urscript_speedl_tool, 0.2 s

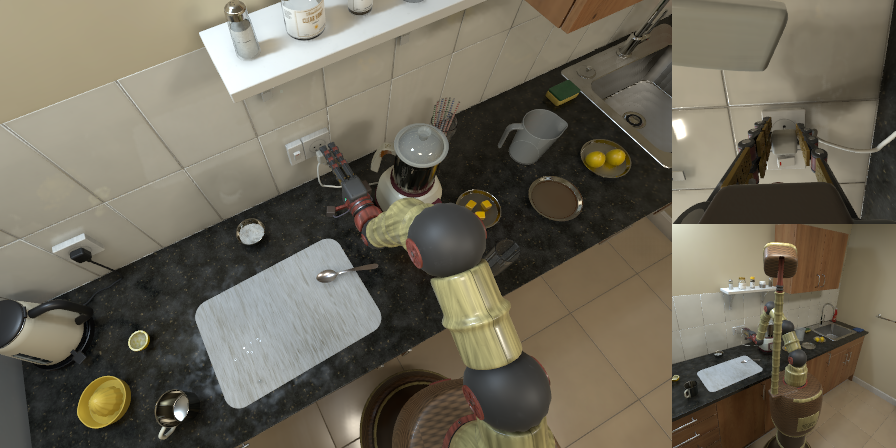R -62 872 625, -45 0 89, -1 100 0, 38. Base. Camera 1062, -5 90 42, 100 5 0

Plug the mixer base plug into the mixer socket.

speedl(in_tool([0.000, 0.000, 0.000, 0.00, 0.00, 0.00]), a=5)
rq_move(254)
set_base([0.000, 0.000, 0.00])
